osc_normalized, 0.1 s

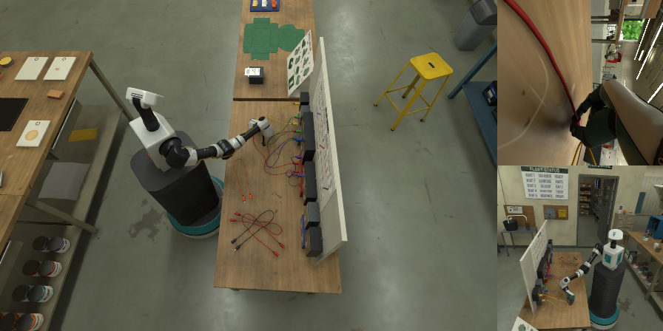R 623 -29 16, 55 53 -65, -69 72 0, 4, tips 15 32 123, 16 58 125, 6 44 68, -10 40 60, -21 40 55. Base. Camera -43 -964 1562, 25 40 -88, 80 -60 -5

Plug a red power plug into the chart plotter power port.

[-0.005, -0.037, 0.071, 0.000, 0.001, -0.036, 1.00, 0.000, 0.000, 0.000, 0.000, 0.000, 0.000, 0.000, 0.000, 0.000, 0.000, 0.003, -0.008, 0.000, 0.003, -0.008, 0.000, 0.000, 0.000]
